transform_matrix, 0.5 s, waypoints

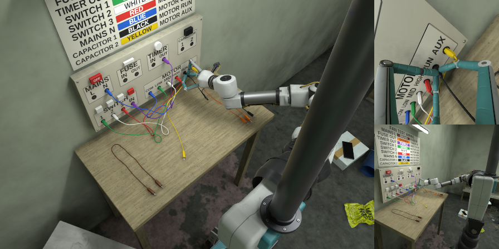R 748 -378 102, 92 0 -39, -39 0 -92, 4, tips 0 -1 161, 10 6 168, -12 5 168. Base. Camera -17 295 1036, 44 -41 -80, -66 -75 1
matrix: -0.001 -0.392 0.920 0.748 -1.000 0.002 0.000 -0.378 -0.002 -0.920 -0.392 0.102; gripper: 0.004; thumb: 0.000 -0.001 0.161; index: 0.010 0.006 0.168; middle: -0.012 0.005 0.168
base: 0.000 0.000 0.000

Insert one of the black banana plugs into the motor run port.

matrix: 0.003 -0.403 0.915 0.756 -1.000 -0.001 0.004 -0.380 -0.001 -0.915 -0.403 0.102; gripper: 0.000; thumb: 0.000 0.003 0.160; index: -0.005 -0.003 0.159; middle: 0.004 -0.003 0.158
base: 0.000 0.000 0.001
